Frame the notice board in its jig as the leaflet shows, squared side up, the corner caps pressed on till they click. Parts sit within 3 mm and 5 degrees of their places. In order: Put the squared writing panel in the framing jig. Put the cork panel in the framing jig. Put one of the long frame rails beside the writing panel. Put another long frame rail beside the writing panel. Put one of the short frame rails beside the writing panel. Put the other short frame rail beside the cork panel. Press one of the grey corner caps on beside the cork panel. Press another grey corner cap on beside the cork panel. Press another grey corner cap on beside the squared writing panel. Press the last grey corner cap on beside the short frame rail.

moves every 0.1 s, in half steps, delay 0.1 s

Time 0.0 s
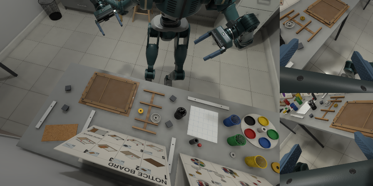C563 R461635425547545424412521458110e467656517 L576625374420558482482505598110e662646418

hold
B503502498
B512506491
B524512483
B536518475
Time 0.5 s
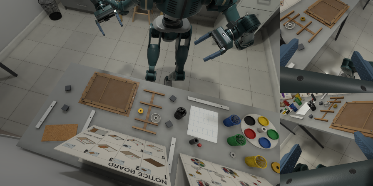C563 R461635424546544423411521459110e469656516 L575625371420558483483505598110e662646415

B545522469
B550525465
B554527462
B555527462
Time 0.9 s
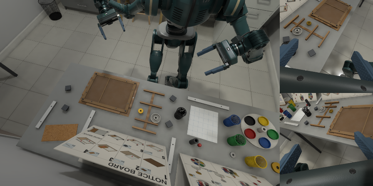C563 R465635414538544419408521468110e480656506 L574625350419558491493505600110e664646387

B553526463
B547523467
B539519473
B529514479
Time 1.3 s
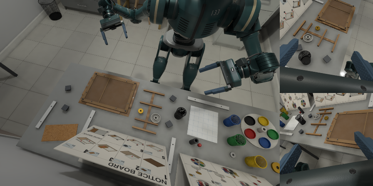C563 R468635401529545415405521478110e494656491 L569625326418558500504505600110e663646353

B517509487
B506503495
hold
hold
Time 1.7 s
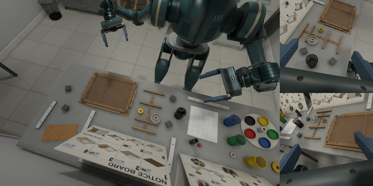C563 R469635398526545414404521482110e498656485 L567625320418558503507505600110e661646340

hold
hold
hold
L500500500500498500460
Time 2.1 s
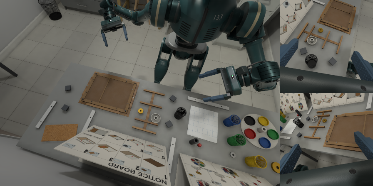C563 R468635398526545414404521481110e498656486 L567625320418558503507505600110e661646340

L506504497500492498460
L509508494499486496460
Re498512488 L506508497501490496460
Re497524474 L502504498502496498460
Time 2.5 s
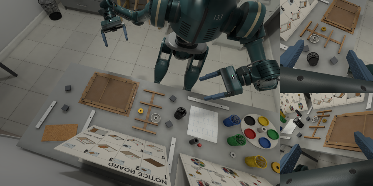C563 R469635398526545414404521481110e498656486 L568626319419559497500505600084e663646341

Re496528468 L500500498500500500460
R504502491502500500480e493522471 L504502497500494498460
R511506474504500501500 L513510492501482494460
R517512450507500503500 L520518484500470490461
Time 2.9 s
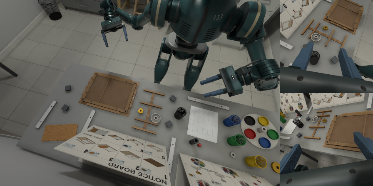C563 R469636397526545415404521482103e497662479 L569627319421561494496505600048e663645341

R521518425509498504500 L523522480502466489500
R524520408511496504500 L523522482502466489500
R527520404513498504500 L521520482504466487500
R529522401513502506500 L521520482504464487500
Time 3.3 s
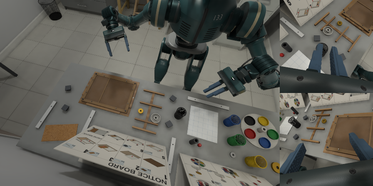C563 R473639383526551418404520481090e489660476 L573631315428566478475505597017e667644342

R531522401513504506500 L523520482504464489500
R533522403513510506500 L523520484506466489500
R535524402513516504500 L521520484506466489500
R533522415513518504500 L520518486506468491500
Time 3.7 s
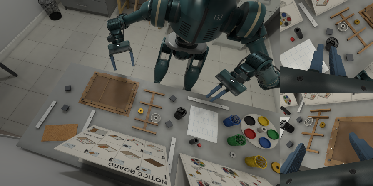C563 R481644359520562424402518488090e471651467 L579636311444574462448504585014e667642341

R525516438511518502500 L514514489505476493500
R519510460506516501500 L511508494503484495500
R516508467504514501500 L509508496504486497500
R518508466504514501500e466448447 L507508495504486497500
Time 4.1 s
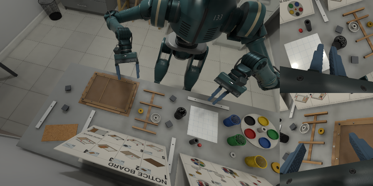C563 R487648346510567427401516502090e456637454 L582638309455577456434504575014e666642340

R516512467506518501500e478476437 L509510494505484495500
R517512469508520501500e499528425 L511510492505480495500
R520512466508520499500e517560414 L513510492505478495500e499486492
R526514465508524499500 L515512491507476495500e504470487
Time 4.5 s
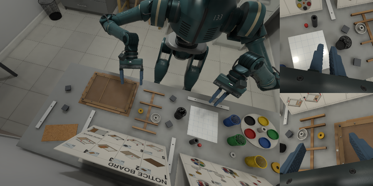C563 R491650339499571430403515516090e452634440 L584641308463580453424503565014e664642339

R532514462510530500500 L517516491509470494500e507464484
R534514461512534500500 L519518492509468494500e503460485
R534514465512534498500e542524397 L519518492511466494500e505460485
R533514472510534498500e530498409 L519518492511466496500e504460487
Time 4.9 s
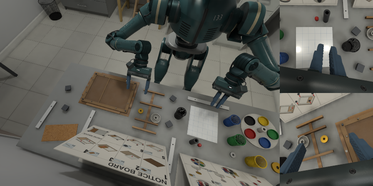C563 R497653330484576438409514540090e460647416 L588644306478585452412503547014e666635336

R534512476509534496500e527484414 L517516493509466496500e502462487
R537512477511536496500e530478417 L519516492509464496500e500464488
R539512481511534494500e531474423 L517516495512464498500e500464490
R540512483511534494500e532474431 L517518495512466498500e500466490
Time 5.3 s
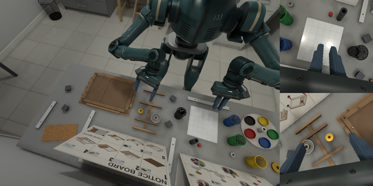C563 R505656325471582450424512563090e467645397 L592648304493589455402503521014e666626333

R540512485511534492500e533470433 L517518495510466498500e499466494
R546510486510534490500e527454436 L517518495510464500500e501466494
R550510487512532488500e528448440 L515518495511464502500e501468494
R557512488514530485500e537456445 L515516495511466502500e499476496
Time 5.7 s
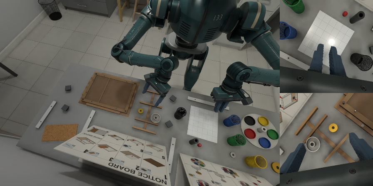C563 R515659322465587465443510582090e474637382 L595652303504592462400502495014e666619331

R565514488513528483500e544470451 L515518495509466503500e498488498
R574516484515528481500e550472452 L517520495509466503500e500486498
R582520481514526477500e551468454 L517520495509466503500e502490500
R589522478512528477500e553464458 L517518493509464504500
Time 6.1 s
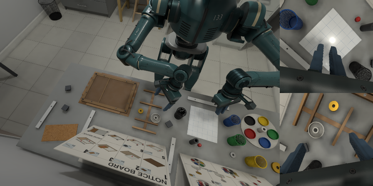C563 R527662319470593481461506592090e484629370 L598656302510595470404502472014e666615331

R587520476508528478500e558462459 L517520493509464504500
R586516472507530481500e557462465 L519522492509464504500
R580514471505532481500e560478471 L519524492509466506500
R576514472503532483500e560500481 L519524492507466507500
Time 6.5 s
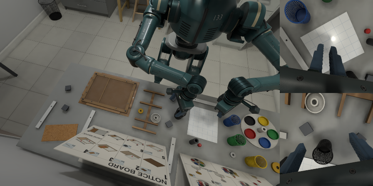C563 R549666313483598495487503599090e496621361 L603661300514597481417501444014e667616331

R571516475503532485500 L521524490507466507500
R567522476501532486500 L521524490508466509500
R563530478499532486500 L520526488508466509500
R552534484498530488500 L522528488508466509500
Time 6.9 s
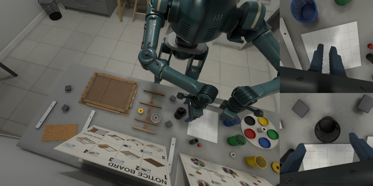C563 R564671308494600500512500599090e510622358 L607666298512599490435500424014e669619333

R537534489498526490500 L524528486506466509500
R522526496499516494500 L524528486504466511500
L524530486504466511500
R502502500 L522528486504470509500
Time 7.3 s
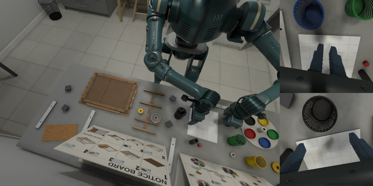C563 R572677306500600500528500596090e517626358 L613673295506600497457500410014e673622336

L518522489503476508500
L513516492501484506500
L506508497501492504500
R500500500500502500500 L502502500
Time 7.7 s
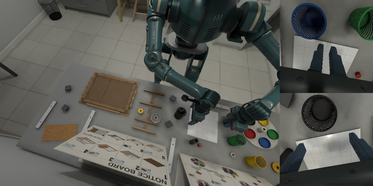C563 R572677306500600500528500596090e517626358 L616677293500600500472500404014e676624338

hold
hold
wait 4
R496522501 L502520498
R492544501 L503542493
